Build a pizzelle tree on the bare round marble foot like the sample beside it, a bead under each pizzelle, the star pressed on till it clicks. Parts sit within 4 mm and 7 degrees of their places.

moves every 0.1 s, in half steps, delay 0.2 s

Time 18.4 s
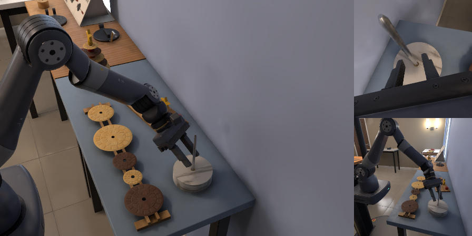C540 R517695433561570464450500413037e432591421

R464500595
R468500598
R467500596
R465500597
R467500596
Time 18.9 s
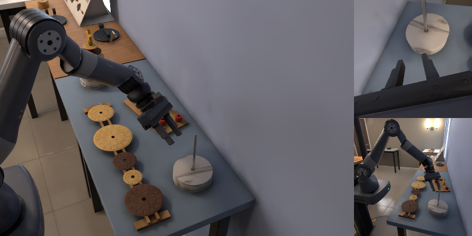C540 R504694460561570464450500414037e427595434

R467500596
R470504590501500502500
R476510580
R488518556
R502526521
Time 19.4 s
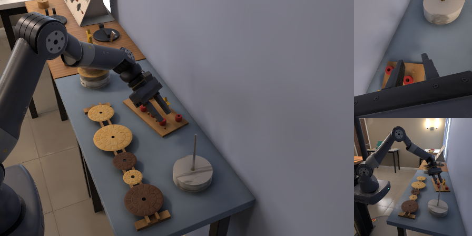C540 R496696486561571464449499414037e424605448

R508522498
R506510495
hold
hold
hold
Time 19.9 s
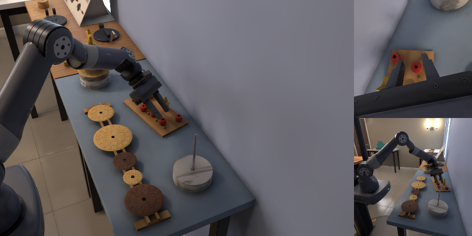C540 R497700489561571464450500414037e425609451

hold
hold
R500496496
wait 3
R499512498
R496526497
R498536496
